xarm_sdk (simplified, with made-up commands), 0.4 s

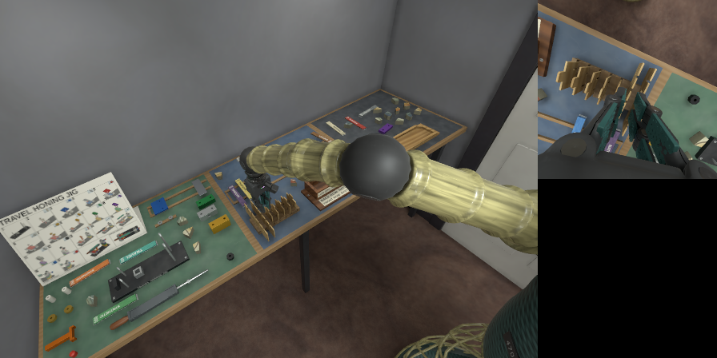R 845 -398 146, -1 0 -100, 63 77 -1, 16. Base. Camera 590 233 954, 23 -67 -71, -97 -21 -11
arm.set_servo_cartesian([844.9, -398.4, 146.4, -179.6, -0.7, 140.7])
arm.set_gripper_position(124)
base.move(0.0, 0.0, 0.0)

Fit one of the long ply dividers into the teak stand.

arm.set_servo_cartesian([887.1, -391.8, 122.5, -179.9, -0.2, 134.4])
